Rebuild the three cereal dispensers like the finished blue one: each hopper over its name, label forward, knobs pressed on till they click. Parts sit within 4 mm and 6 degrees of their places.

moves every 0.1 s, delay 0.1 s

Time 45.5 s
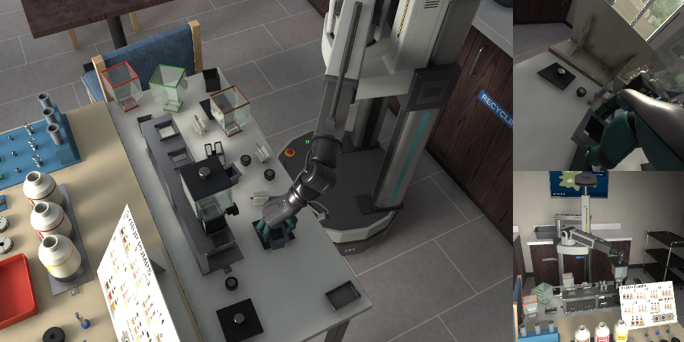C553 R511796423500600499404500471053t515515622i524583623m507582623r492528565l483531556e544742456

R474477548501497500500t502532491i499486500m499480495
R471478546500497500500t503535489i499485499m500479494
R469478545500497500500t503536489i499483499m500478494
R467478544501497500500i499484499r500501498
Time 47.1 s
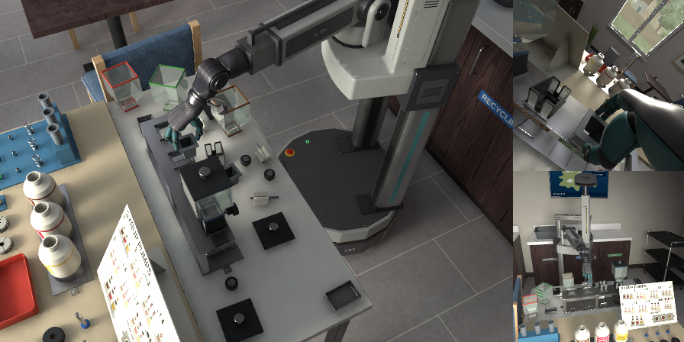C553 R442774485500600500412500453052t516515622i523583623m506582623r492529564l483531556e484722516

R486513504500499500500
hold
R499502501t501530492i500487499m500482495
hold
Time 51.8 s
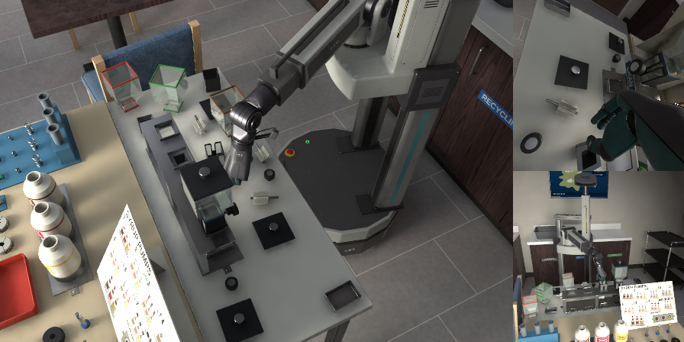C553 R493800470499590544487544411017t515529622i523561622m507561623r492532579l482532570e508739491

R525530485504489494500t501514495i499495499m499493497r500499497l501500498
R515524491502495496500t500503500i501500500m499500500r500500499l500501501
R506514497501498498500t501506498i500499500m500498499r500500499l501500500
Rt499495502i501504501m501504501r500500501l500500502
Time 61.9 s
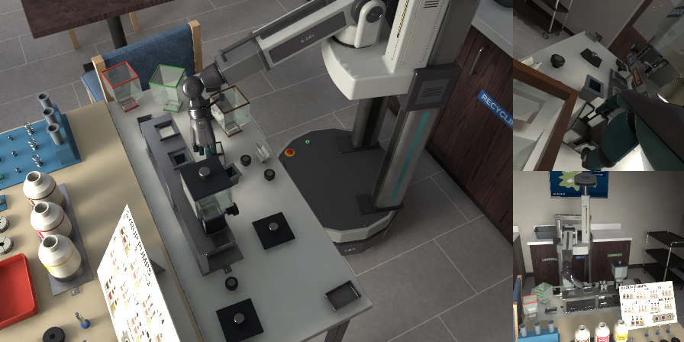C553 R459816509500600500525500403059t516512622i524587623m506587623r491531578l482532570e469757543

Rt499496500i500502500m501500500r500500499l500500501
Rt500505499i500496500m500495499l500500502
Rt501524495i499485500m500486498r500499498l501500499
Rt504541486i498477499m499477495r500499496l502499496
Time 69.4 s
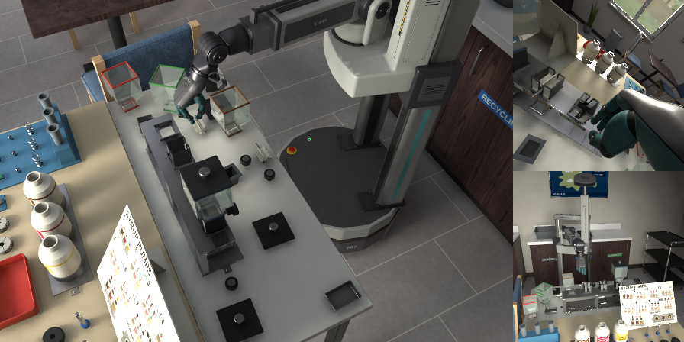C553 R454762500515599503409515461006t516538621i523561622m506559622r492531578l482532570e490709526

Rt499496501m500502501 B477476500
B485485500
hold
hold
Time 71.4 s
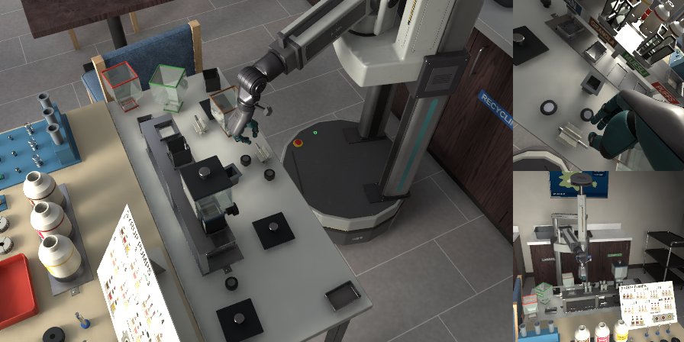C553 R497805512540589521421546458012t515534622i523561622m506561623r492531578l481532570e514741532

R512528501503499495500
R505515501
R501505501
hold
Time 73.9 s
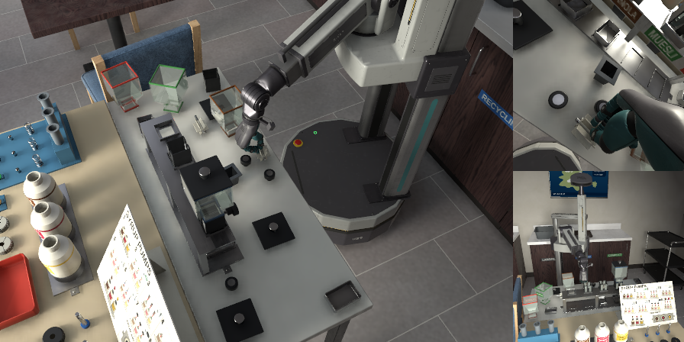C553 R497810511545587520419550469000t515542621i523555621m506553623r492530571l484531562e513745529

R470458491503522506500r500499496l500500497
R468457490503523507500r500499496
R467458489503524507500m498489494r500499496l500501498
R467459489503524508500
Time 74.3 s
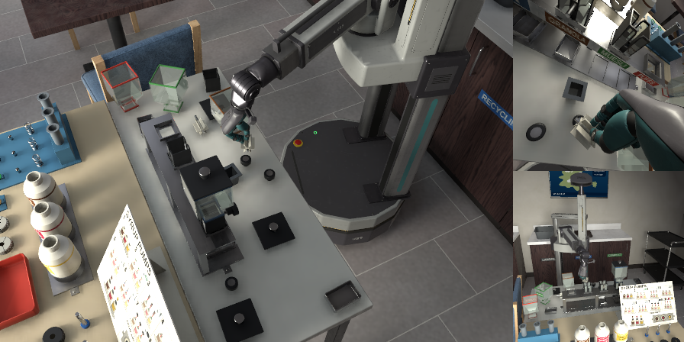C553 R486794507542590511410543496000t515542621i524555621m507553623r492528568l483530559e508734524

R467460489502525508500r500500497l500501498
R467461488502526509500
R466463487503526509500
R467465486503526509500r500501498
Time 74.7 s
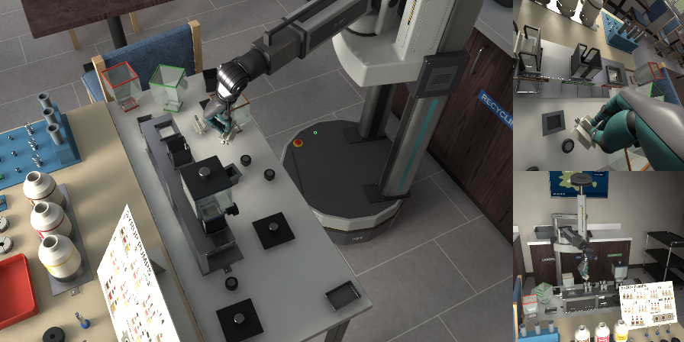C553 R470776501531595499412530537000t515542621i524555621m505553623r492528565l483531557e498718512

R467467485503527510500
R467470484504528511500
R465475484504528511500
R464480483505526511500
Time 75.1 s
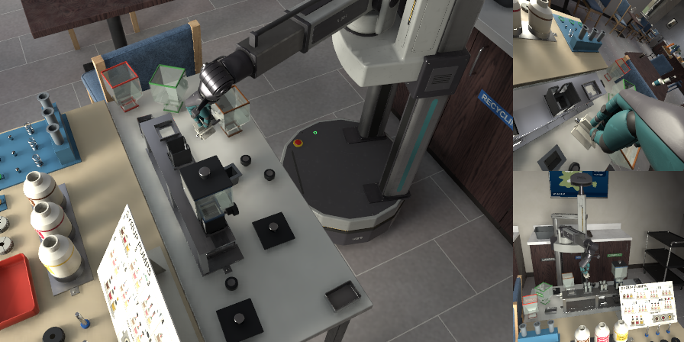C553 R457764494517598494428516567000t515542621i524555621m505553623r492529564l483531556e490711501

R463489483505521509500
R464499483504515506500
R473509488502508502500
R484514494501503500500
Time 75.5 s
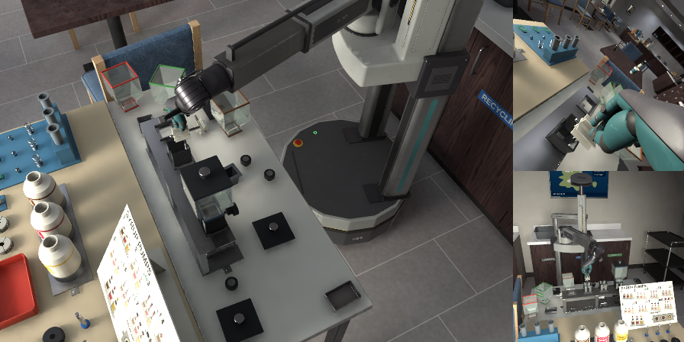C553 R441761487504600498448504586000t515542621i524555621m505553623r492529564l483531556e476709486

R493511499
R498504501500500500500
hold
Rt501519492i498491497
hold
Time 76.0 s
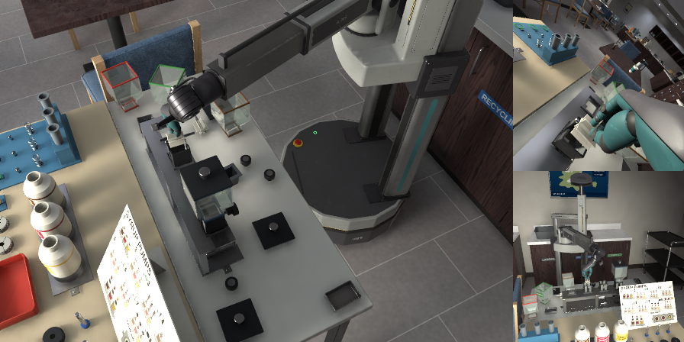C553 R439765486505600498450504586000t515542621i524555621m505553623r492529564l483531556e471713483

hold
R499505500501498498500
R498511499502497497500
R498516499501497497500
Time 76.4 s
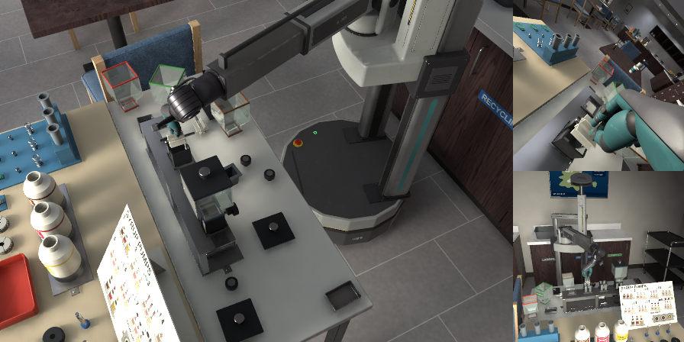C553 R439765486506600499449504586000t515542622i523555621m505553623r492529564l483531556e471714482

R499519500500499499500
R500520501
R500519501
R499517501
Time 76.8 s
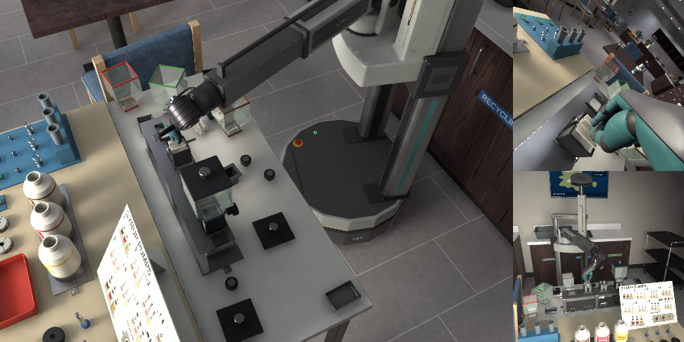C553 R439774486508600500447504585000t515542622i523555621m505553623r492529564l483531556e470721482

R499514501t501514493i498493497m500492496
R499508501t500505498i499498499m500497499
Rt500499500i500501500m500501500r500500499
Rr500500499
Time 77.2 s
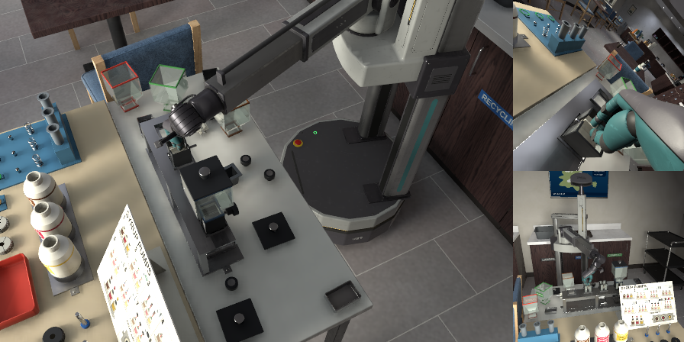C553 R439780486508600500447504585000t515541622i523556621m506553623r492529564l483531556e470726482

Rr499500500
Rt500499500i500501501m500501500r499500500
Rt500497500i500503501m500503500r500500501l500500501
Rt500496500i500503501m499504500
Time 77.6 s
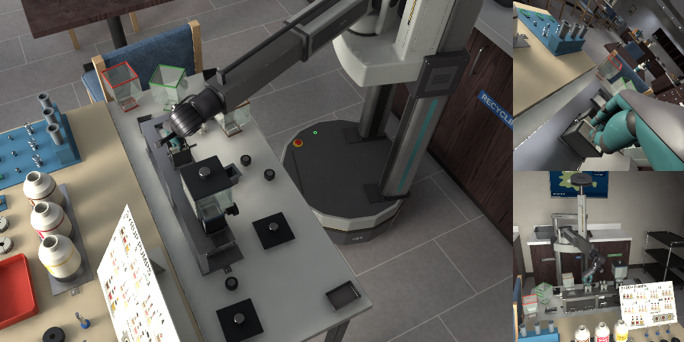C553 R439780486508600500447504585002t515539622i523557622m506555623r492529564l483531556e470726482

Rt500498500i500501501
Ri500499500m500503500
Ri500499500
hold
hold
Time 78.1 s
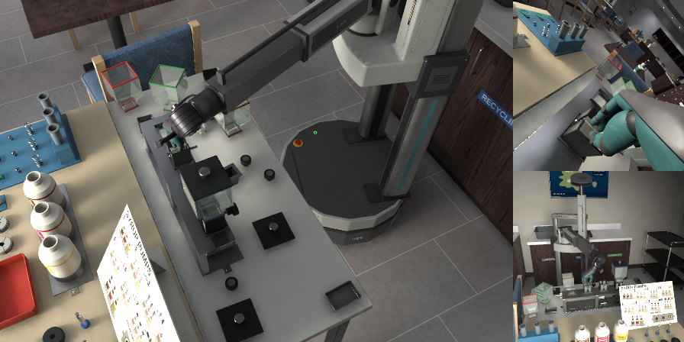C553 R439779486508600500447504585006t515537622i523559622m505558623r492529565l483531557e470726482

R499488501t500499500
R500477501
R502477502m500501500r500500503l500500504
R506485502t500499500i500502500m500501500
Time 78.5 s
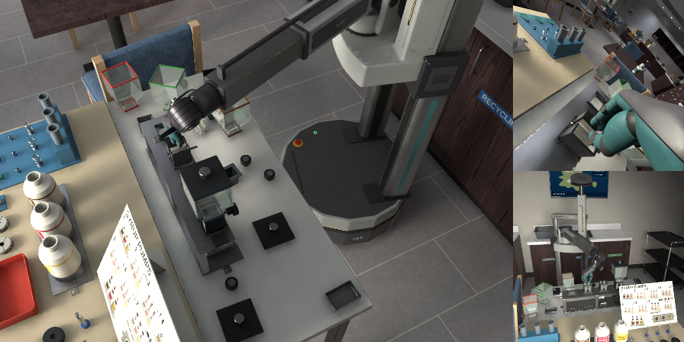C553 R439772486508600500447504585008t515536622i523559622m505560623r492529566l483531558e471720482

R516497503500500501500t500495500i500505501m501504500r499502509l500500506
R528509504500499502500t500492500i500508501m501508500l500501509
R537520503500499502500t500490500i500510501m501510500r499501506
R540526502500500502500t500489500i500512500m500511500r500501503l500500502
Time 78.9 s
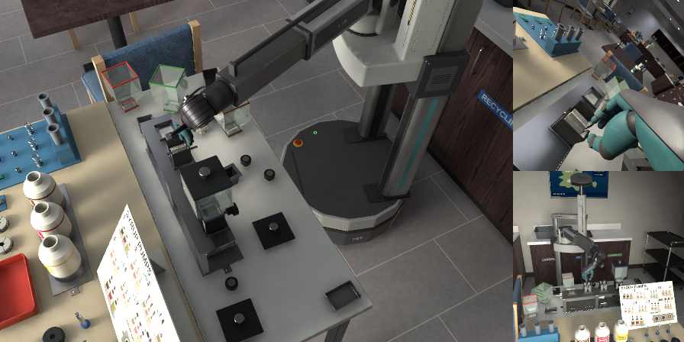C553 R450775487505600500446503584023t515528622i523567623m506567623r491531575l482532567e482722484

R540530501t500489500i500511500m500511500r500500502l500501502
R538532501500500501500t500489500i500511500m500511500l500501502
R535535500500499502500t500488500i500510500m500511500r500500501l500501503
R532538501t500488500i500511500m500510500
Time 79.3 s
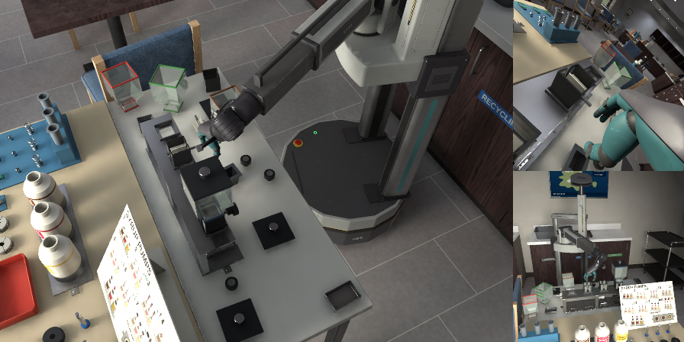C553 R465787487502600500446501584048t514517622i523579624m506580623r492531577l482533569e495731485

R526539502500500501500t501489500i500510499m500510500
R519539502500500501500l500500501
R510533502
R504525501
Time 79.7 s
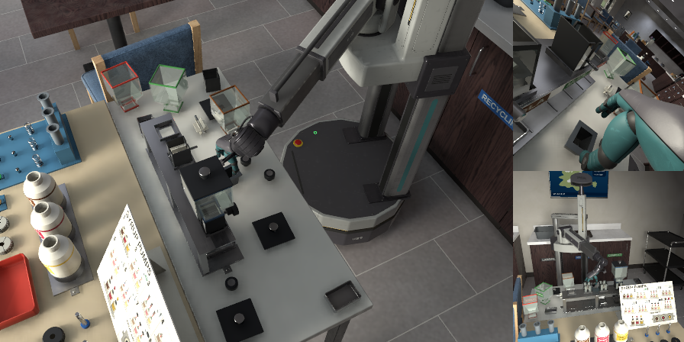C553 R476805488500600500445500584071t515504622i523591623m506591623r492531578l482533570e508749486

R501514501
hold
hold
hold
R499506501
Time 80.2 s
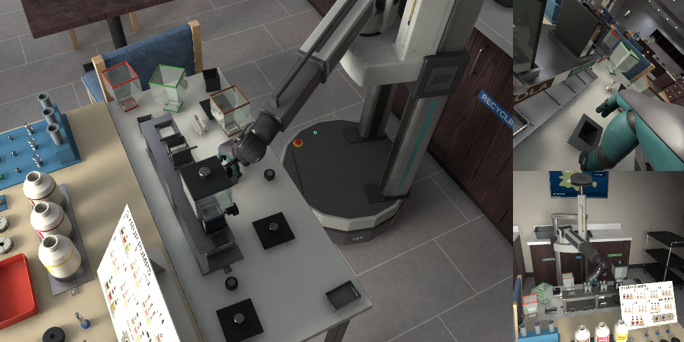C553 R476809488500600500445500584072t515504622i523591623m506591623r492531578l482533570e508752486

R499513501t500503500i500498501m500499500
R499515501t500502500i501500500m500500499
R499512501t500512500i500495501m500495500r500500498l501500499
R500507501t499500500i500499500m500499500r499500500l500500501
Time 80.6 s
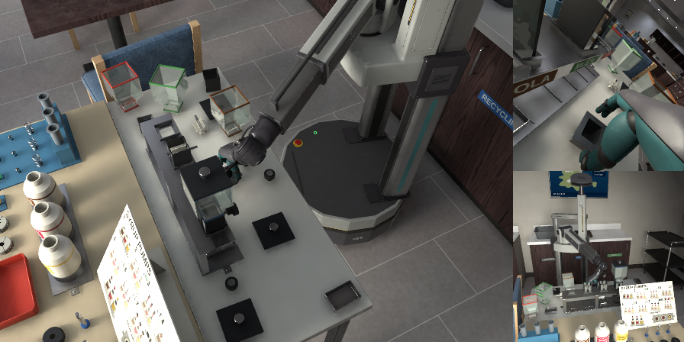C553 R476814488500600500445500584069t516506622i524590623m506591623r492531578l482533570e508757486

Rt500502500m500498500l500500501
Rt501514498i499493501m500491499r500499497l501499499
Rt500498500i500501500m500499500r501500500l500500501
Rt500498500i500499500m500498500
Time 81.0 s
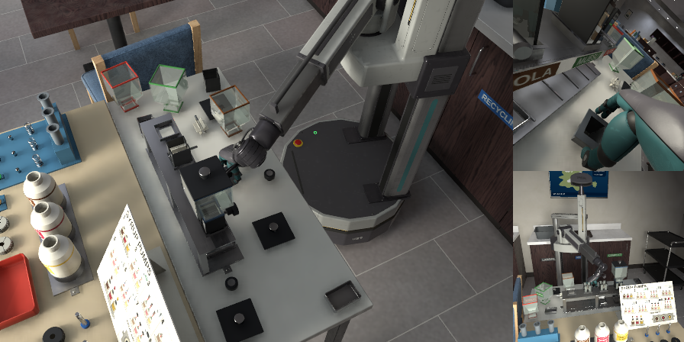C553 R476815488500600500445500584055t516515622i523585623m506585623r491531577l482532569e508757486

Rt500506499m500494500r500500499l500501501
Rt502527494i499488500m499484497r500499496l501500497
Rt504542485i499479499m499476494l502499496
Rt503541485i499478499m499474493r500499496l502499496
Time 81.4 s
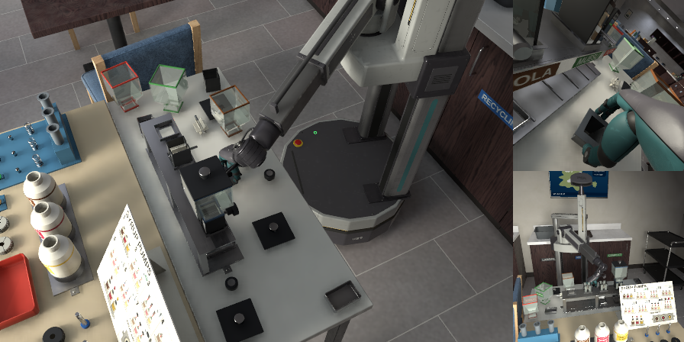C553 R476815488500600500445500584053t516515622i523584623m506583623r492531577l482532569e508757486

Rt503542484i499478498m500474492r500499496l502500496
Rt503541484r500499496l501499496
Rr500499496l501499496
Rt503540484i498480498m499475493r500499496l501499496
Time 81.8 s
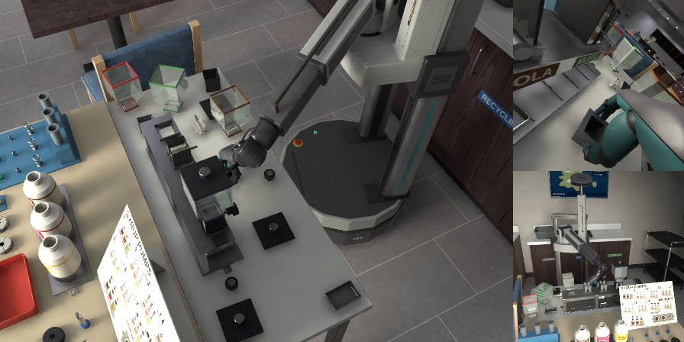C553 R476815488500600500445500584051t516516622i524583623m507582623r492529572l483531563e508757486

Rt502536487i498483499m499479495r500499496l501500497
R499497501t502528492i499488500m499483497r500499496l500500497
R498486502t501521495i500492500m500487498r500499496
R497474504t501517496i500493500m500488498r500500496l500501498
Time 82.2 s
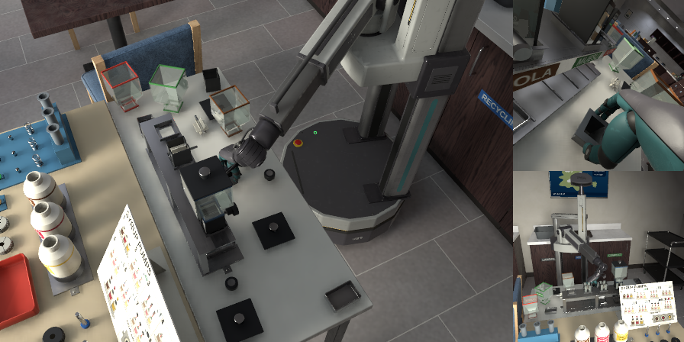C553 R476815488500600500445500584052t515516622i523583623m506583623r492528568l484530559e508757486

R491464512500501500500t500514497i500494500m500489498
R484458521500502500500t500515497m499488498
R478456526500503500500t501521495i499491500m499485497r499501498
R473457527t502528493i499488500m499482496
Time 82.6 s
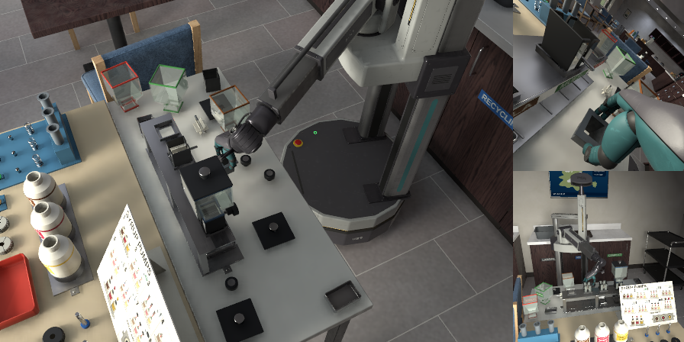C553 R472798494500600500447500585053t515515622i524583623m506583623r492528565l483531556e503740493

R469459526500502500500t502531492i499486500m500481496
R466461525500503500500t503533490i499484499m500479495
R462464523t503534490
R458468521500502501500t503535489m499479495
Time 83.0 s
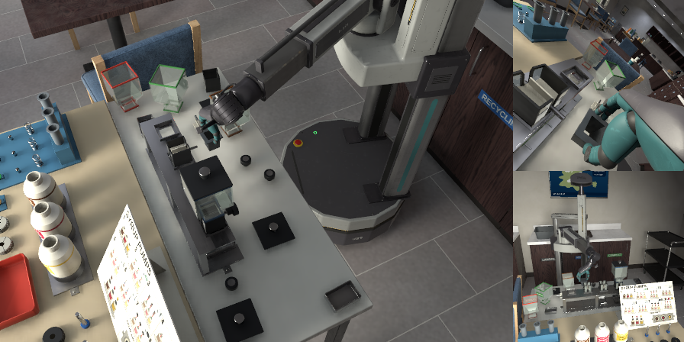C553 R460782503501600499450501587052t515515622i524583623m506582623r492529564l483531556e494729499

R452476519500503501500t503534490i499486499m499480495
R449485517t502531491i499487499m499481495
R449497514501502500500t502527493i499489500m500484497
R453507511t502524494i499491500m500485497
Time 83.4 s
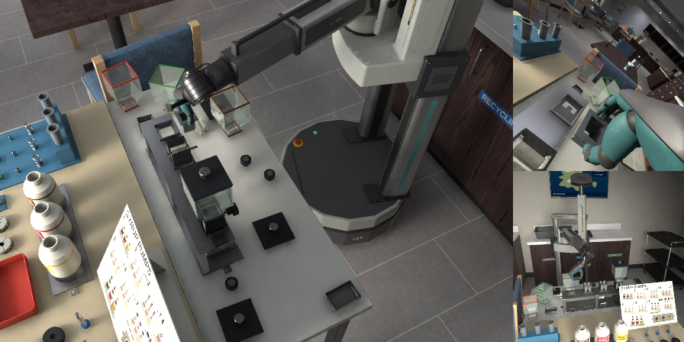C553 R438772512501600500453501588052t515515622i524582623m506582623r492529564l483531556e470720505

R465514507t501521495i499492500m500487497
R479515504t501520496i499493500
R491510502
Rt501522495i500491500m500486497
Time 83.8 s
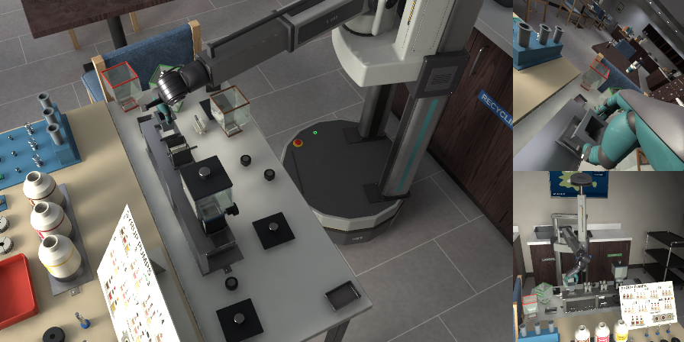C553 R425777514501600500454500589053t515515622i523583623m506582623r492529564l483531556e460725506

Rt501524494i500490500m500485497
Rt502528493i499488500m500483496
Rt502529492m499482496
Rt502530492i499487500
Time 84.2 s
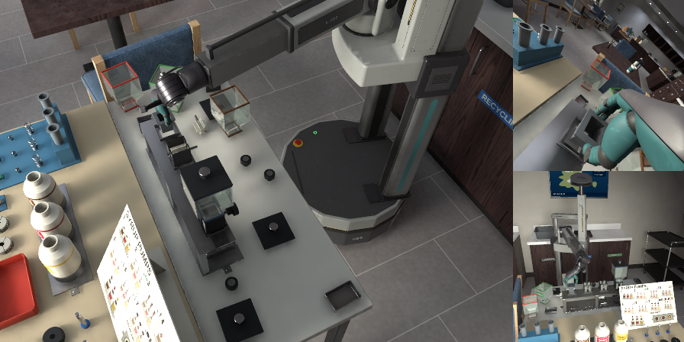C553 R425777515500600500454500589052t515515622i523583623m507582623r492529564l483531556e461725506

R499504500t502532491i499486499m499481495
R498511500501500499500t502533490i499485499m500480495
R498517500
R499521500t502532491i499487500
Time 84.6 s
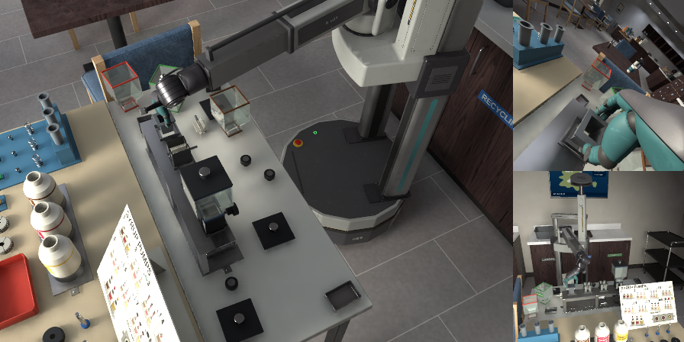C553 R424780514501600501454499589052t515515622i523582623m506582623r492529564l483531556e460729505

R499520500t502529492i499488500m499482496
R499517501t502527493i499489500m499483496
R500512501t501514498i500494500m500491499r500500499
Rt500501500i501500500m501500500r500500501
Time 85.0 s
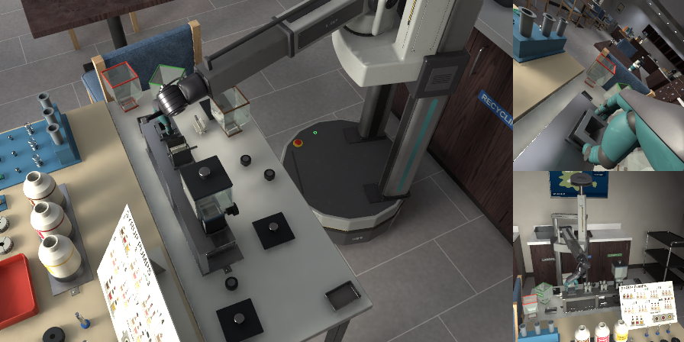C553 R424789514501600501454499589052t515515622i523583623m506582623r492529564l483531556e460735505

Rt500499500i500501500m501500500r499500500
Rm500501500r500500499
Ri499501500r500500499
Rt500500499i500501500m500501500
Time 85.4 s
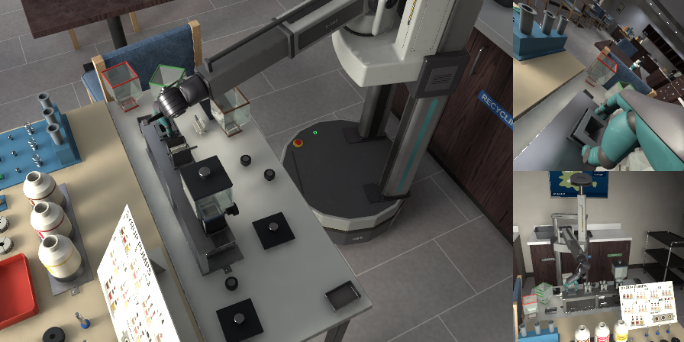C553 R424789514501600501454499589056t516512622i523584623m507583623r492529565l483531556e460735505

Rt500498500i500502500m500503500
hold
Rt500497500r500500502l500500502
Rr500501506l499500505
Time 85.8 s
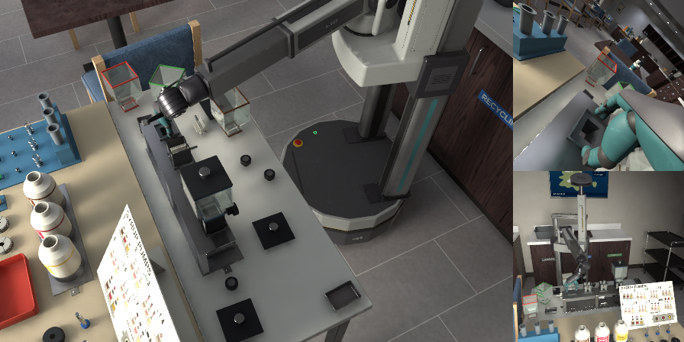C553 R424789514501600501454499589060t515511622i523586623m507586623r492529565l483531556e460735505

Rl499501507
Rl500500506
Ri500499500r499502507l500501507
R501496503t500498500i501501500m500502500r500501503
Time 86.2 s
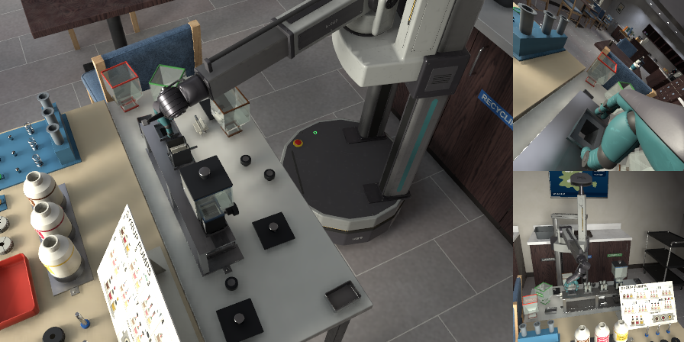C553 R424789514501600501454499589062t515509622i523586623m507587623r492530571l482531564e460735505

R504489507r500501503l500501503
R511487518500501500500t500495500i500505499m500504500r500501503l500501502
R521491533500502500500
R527497546500504500500l500500502
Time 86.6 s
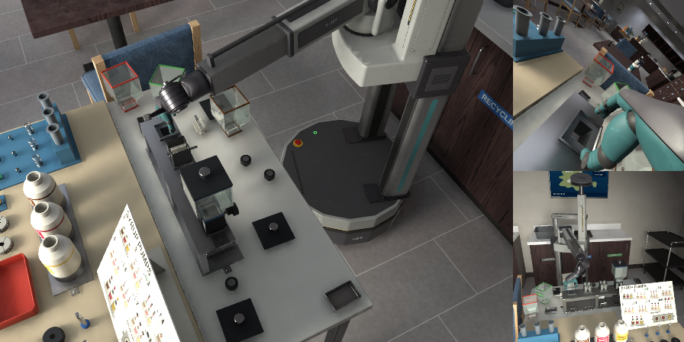C553 R428785519501600501455499589068t515506622i524589623m507590623r492531577l482533568e465731512

R528501554500504500500i500501500l500500502
R525505557500504500500
R522508559500505500500
R519511559500505500500
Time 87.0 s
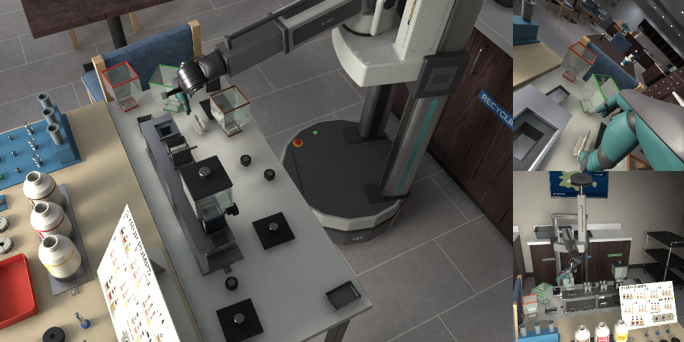C553 R438786539500600500459500591071t515504622i523591623m507591623r492532578l482533570e474732528

R516513560500505499500
R513514561501505499500
R511515561501505500500
R510516560500505501500
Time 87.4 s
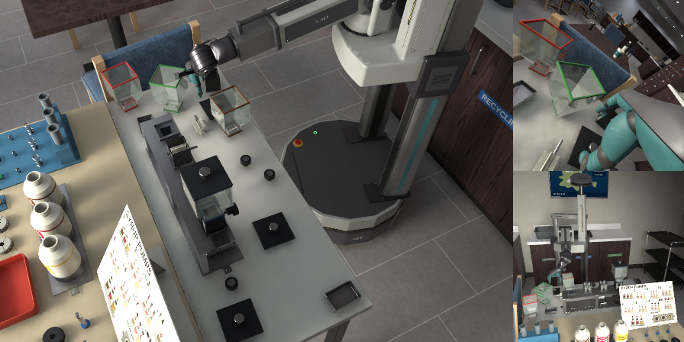C553 R447791568501600500467500594072t515504622i524591623m507591623r492532578l482533570e482737555

R510516560500505500500
R511519559501504500500
R511521556501504500500
R509522544
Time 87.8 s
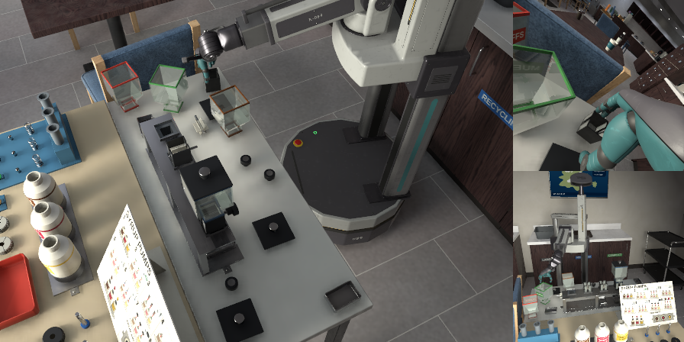C553 R451798590500600499472501596072t515504622i524591623m507591623r492532578l482533570e485741571

R505523526
R502519511
R500510504
hold
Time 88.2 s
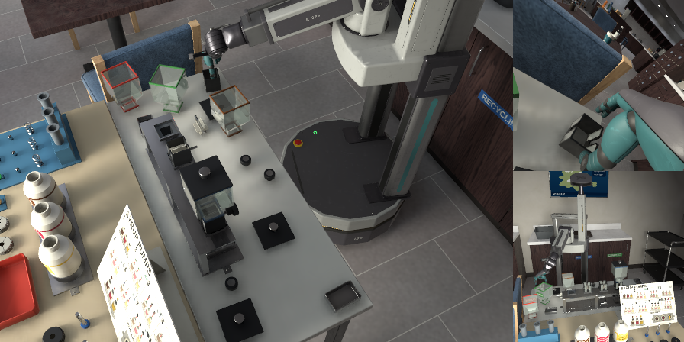C553 R454807603500600499474501597072t515504622i524591623m507591623r492532578l482533570e488749581

hold
hold
R499509500
R499518500t500501500i500498500m500499500
R499521500500501500500i500499500m499500500
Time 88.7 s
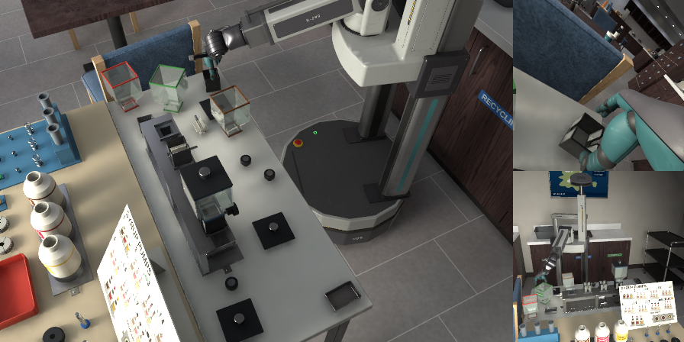C553 R454809603500600500474500597072t515504622i524591623m507591623r492532578l482533570e487750581

R499517500t500512500i500494501m499493500r500499498l501500499
R499510500t500501500i500498500m500499500r500499500l500500501
Rt500502500i500497500m500499499l500500501
R500501500t500512499i500492500m500493499r500499497l501499499
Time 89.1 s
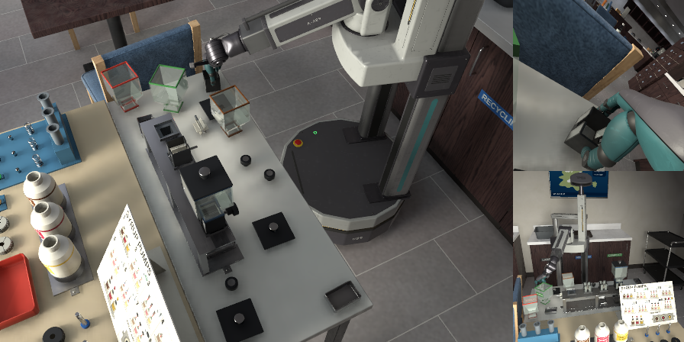C553 R454816603500600500475500597062t515510622i523587623m506588623r492531578l482532570e487756581

Rt500498500i500501500m500498500r500501500l500500501
Rt500496500i500502500m500497500r500501500
Rt500504500i500497500m500496500l500501501
Rt501525496i499486500m500486498r500499496l501500498
